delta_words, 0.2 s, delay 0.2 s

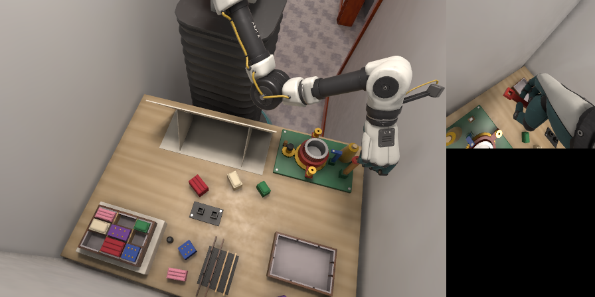R 372 623 269, 8 99 8, 9 7 -99, 2, tips 18 33 107, 19 57 108, 7 45 63, -10 43 56, -22 41 51. Base. Camera 953, 0 90 44, 100 1 0

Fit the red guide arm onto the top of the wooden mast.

R left 22 down 34 away 32 tipnear 4 cw 6 tipright 2 close 2t500503499i501495497m500499501r500500500l501499501 B500500500
